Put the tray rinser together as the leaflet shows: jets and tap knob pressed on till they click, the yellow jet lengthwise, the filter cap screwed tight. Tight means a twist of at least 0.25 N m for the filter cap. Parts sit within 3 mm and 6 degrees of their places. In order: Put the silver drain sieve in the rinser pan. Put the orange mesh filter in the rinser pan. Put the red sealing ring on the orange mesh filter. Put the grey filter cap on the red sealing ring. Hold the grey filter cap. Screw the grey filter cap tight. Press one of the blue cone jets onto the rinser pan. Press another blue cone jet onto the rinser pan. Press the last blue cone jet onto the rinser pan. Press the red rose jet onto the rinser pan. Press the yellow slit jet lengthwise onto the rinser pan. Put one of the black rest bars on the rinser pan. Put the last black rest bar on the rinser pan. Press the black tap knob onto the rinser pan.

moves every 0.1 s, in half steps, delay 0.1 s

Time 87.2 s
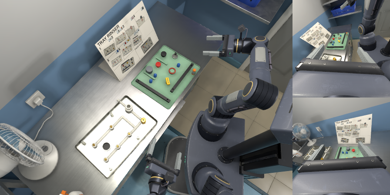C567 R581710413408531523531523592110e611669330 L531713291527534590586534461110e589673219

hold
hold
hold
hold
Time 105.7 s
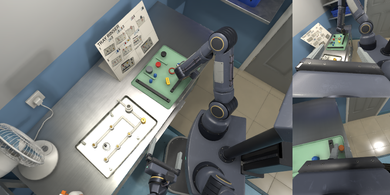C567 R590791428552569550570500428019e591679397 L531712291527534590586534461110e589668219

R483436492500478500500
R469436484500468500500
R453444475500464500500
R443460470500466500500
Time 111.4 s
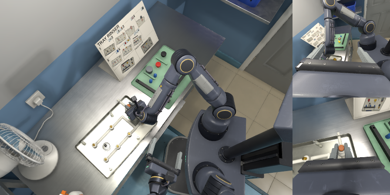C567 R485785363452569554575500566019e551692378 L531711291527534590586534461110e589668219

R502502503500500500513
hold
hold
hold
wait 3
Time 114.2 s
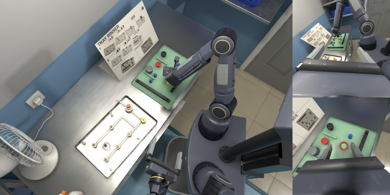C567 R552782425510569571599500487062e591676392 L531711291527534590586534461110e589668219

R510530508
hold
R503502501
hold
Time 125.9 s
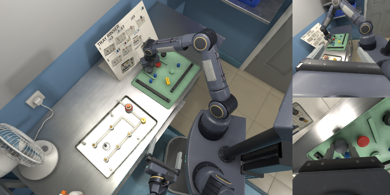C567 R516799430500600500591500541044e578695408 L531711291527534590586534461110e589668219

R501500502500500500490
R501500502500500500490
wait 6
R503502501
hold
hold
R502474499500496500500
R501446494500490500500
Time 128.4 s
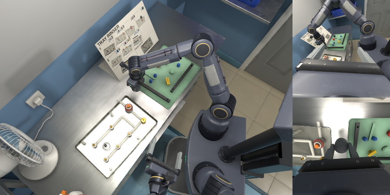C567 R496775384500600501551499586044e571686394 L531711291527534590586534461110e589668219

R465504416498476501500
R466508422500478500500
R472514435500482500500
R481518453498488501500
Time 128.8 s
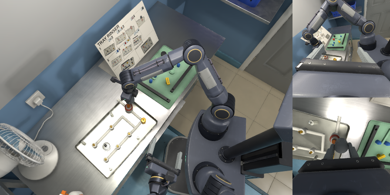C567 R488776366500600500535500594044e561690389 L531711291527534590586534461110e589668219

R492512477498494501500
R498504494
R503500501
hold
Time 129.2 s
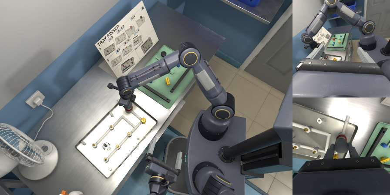C567 R485778361500600500531500595044e557692386 L531711291527534590586534461110e589668219

hold
R502504503
R502508503
R502512503
R504510502503500501500
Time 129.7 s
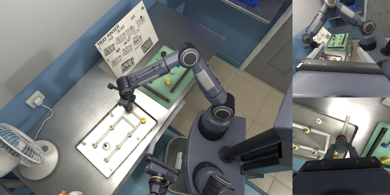C567 R485779361500600500531500595044e556692386 L531711291527534590586534461110e589668219

R504510502
R503510501
R503510501
R504510502
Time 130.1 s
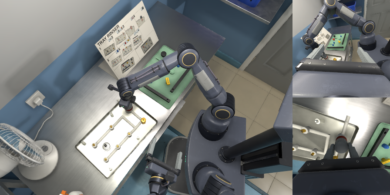C567 R485781361500600501531499595044e555693386 L531711291527534590586534461110e589668219

R504510502
R504510502
R503510501
R503508501
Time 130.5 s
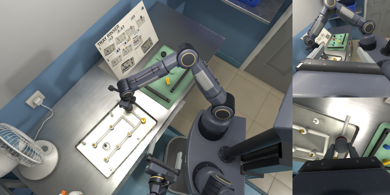C567 R485784361500600501531499595044e555693386 L531711291527534590586534461110e589668219

hold
R503502501
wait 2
R503502501498520501500
R503504501498558501500
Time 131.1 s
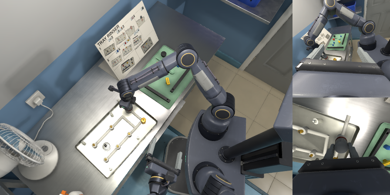C567 R485784361500600501532499595044e555694386 L531711291527534590586534461110e589668219

R503504501500586500500
R503504501500594500500
R503504501498594501500
R502504499498596501500
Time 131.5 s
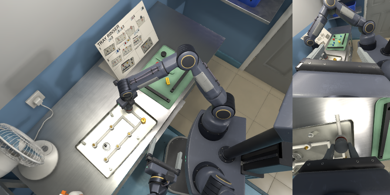C567 R486784362501600501576499565044e554692383 L531711291527534590586534461110e589668219

R502502499500596500500
R502502499500596500500
R500502500500596500500
R500502500501598502500
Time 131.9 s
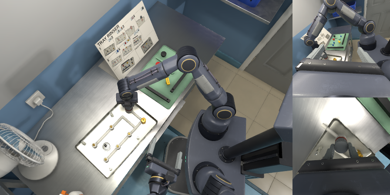C567 R486784362501600500600499500044e554689378 L531711291527534590586534461110e589668219

R499502498501596502500
R499502498499594503500
R499504498499596503500
R497502499499594503500
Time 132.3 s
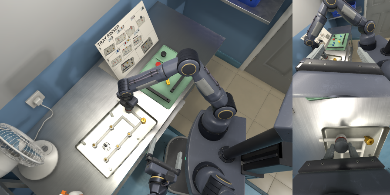C567 R486784362501600500575499434044e554687373 L531711291527534590586534461110e589668219

R497502499501594502500
R497502499501596502500
R497502499501596502500
R497502502501594502500
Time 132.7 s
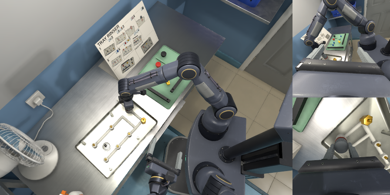C567 R486785361501600499513499401044e554685368 L531711291527534590586534461110e589668219

R497502502501596502500
R497502502502596503500
R497502502502596503500
R497502502501596502500
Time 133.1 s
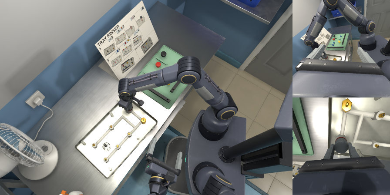C567 R486785361501600499446499416044e554684362 L531711291527534590586534461110e589668219

R498504504501598502500
R498504504503596501500
R498502504503596501500
R498502504500594500500
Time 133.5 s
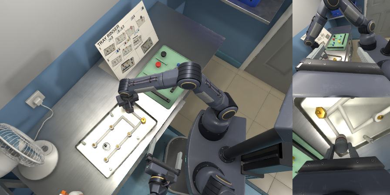C567 R486785361500600499404500472044e553684355 L531711291527534590586534461110e589668219

R499502506500596500500
R500502504500596500500
R500502504502596499500
R500504504502596499500
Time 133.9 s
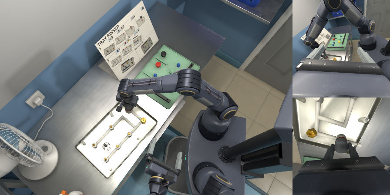C567 R486785361500600499409500541044e552684348 L531711291527534590586534461110e589668219

R500504504500594500500
R502504503501598502500
R502502503501596502500
R502502503500594500500
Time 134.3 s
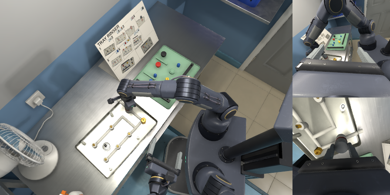C567 R486785361500600500458500591044e551686340 L531711291527534590586534461110e589668219

R502504503500594500500
R502504503501582502513
R501502502500544500500
hold
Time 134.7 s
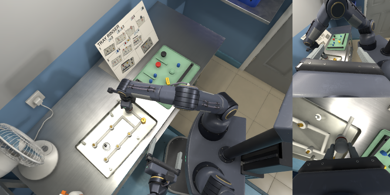C567 R485785361500600500523500597044e550688334 L531711291527534590586534461110e589668219

hold
hold
hold
R504496502501486502500
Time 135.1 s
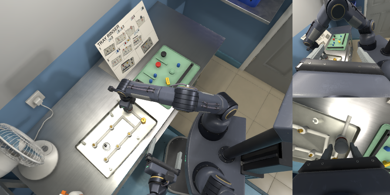C567 R485785361500600500529500596057e549689333 L531711291527534590586534461110e589668219

R504496502501450502500
R504498502500418500500
R504500502499408498500
R501500502500408500500
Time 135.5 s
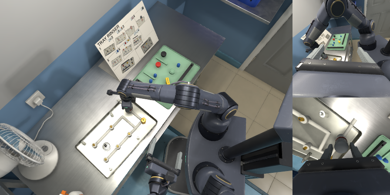C567 R485785361500600501495499600057e550687336 L531711291527533590586534461110e589668219

R503500501500408500500
R504500502500408500500
R504500502498408501500
R503500501498408501500
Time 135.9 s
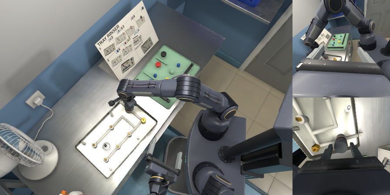C567 R485785361500600501431499573057e552685344 L531711291527533590586534461110e589668219

R503500501500410500500
R504500502500406500500
R504500502500406500500
R504500502500408500500
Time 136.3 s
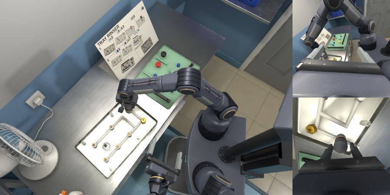C567 R485785361499600500401499511057e553684351 L531711291527533590586534461110e589668219

R503500501500410500500
R503500501500410500500
R503500501500408500500
R504500502499408498500
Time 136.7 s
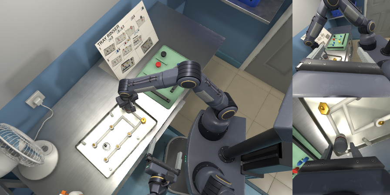C567 R485785361499600500417500444057e553684358 L531711291527533590586534461110e589668219

R504500502499408498500
R501500502498408501500
R501500502498408501500
R504500502500406500500
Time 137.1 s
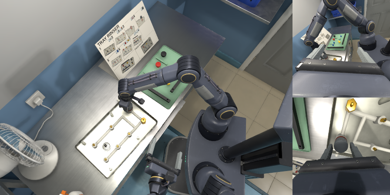C567 R485785361500600499473499404057e554685365 L531711291527534590586534461110e589668219

R504500502500406500500
R504500502500408500500
R503500501500408500500
R503500501500408500500
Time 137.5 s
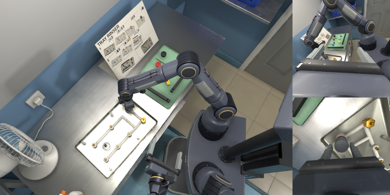C567 R485785361501600500543499410057e554686371 L531711291527534590586534461110e589668219

R504500502500408500500
R504500502498408501500
R504502502498406501500
R504502502500406500500
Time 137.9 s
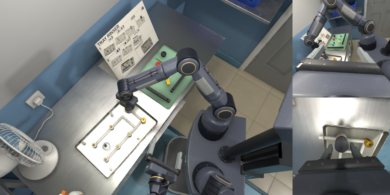C567 R485784361501600500591499458057e554688376 L531711291527534590586534461110e589668219

R503500501500406500500
R503500501500406500500
R502500503500408500500
R501500502498408501500
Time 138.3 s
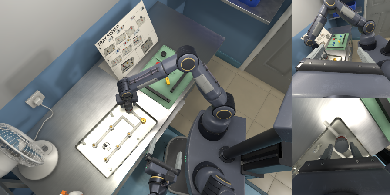C567 R485785361501600500596499528057e554691381 L531711291527534590586534461110e589668219

R503500501498408501500
R504500502500406500500
R504500502500406500500
R503500501500408500500
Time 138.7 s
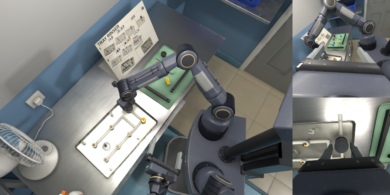C567 R485785361501600501555499584057e554693385 L531711291527534590586534461110e589668219

R503500501500408500500
R503500501498406501500
R503502501498416501460
R504502502500450500460
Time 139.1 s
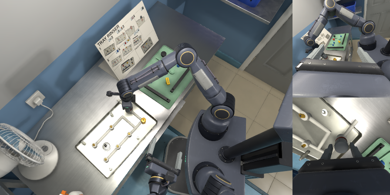C567 R485784361500600501488499599057e554696389 L531711291527534590586534461110e589668219

R502500503500480500460
hold
R503500501500500500460
R502500503500500500490
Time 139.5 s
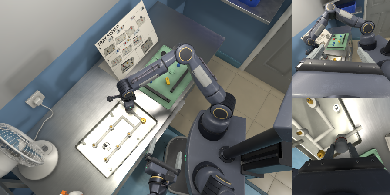C567 R485785361500600500465500594044e554703396 L531711291527534590586534461110e589668219

R502500503500500500490
R502500503501500502490
hold
hold
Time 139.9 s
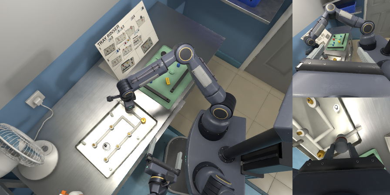C567 R485785361500600500464500593044e554703396 L531711291527534590586534461110e589668219

hold
R502500503500512500500
R502502503500548500500
R502504503500580500500
R504506502500594500500
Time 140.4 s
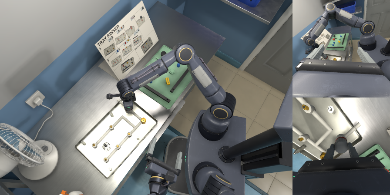C567 R485785361500600500488500599044e554703396 L531711291527534590586534461110e589668219

R504508502500594500500
R503506501500596500500
R503506501500596500500
R503506501500596500500
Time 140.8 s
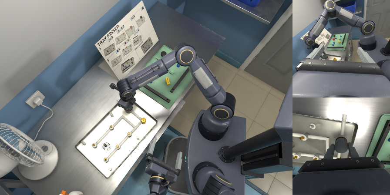C567 R485785362500600500555500584044e554699392 L531711291527534590586534461110e589668219

R503504501500594500500
R502504499500594500500
R502504499500596500500
R502504499500594500500
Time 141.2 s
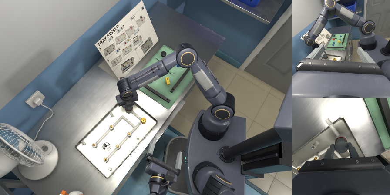C567 R486785362501600500596500528044e554695388 L531711291527534590586534461110e589668219

R502504499500594500500
R499504498500594500500
R499504498500596500500
R499504498500596500500
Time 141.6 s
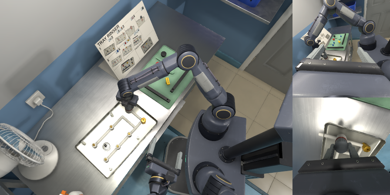C567 R486785362501600500591499458044e555692383 L531711291527534590586534461110e589668219

R499502498500594500500
R497502499500596500500
R497502499498594501500
R497502499499596503500
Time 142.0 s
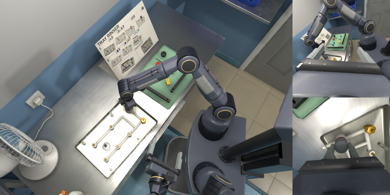C567 R486785361501600500542499409044e554689378 L531711291527534590586534461110e589668219

R496502500499596503500
R496502500499596503500
R496502500501594502500
R497502502501594502500
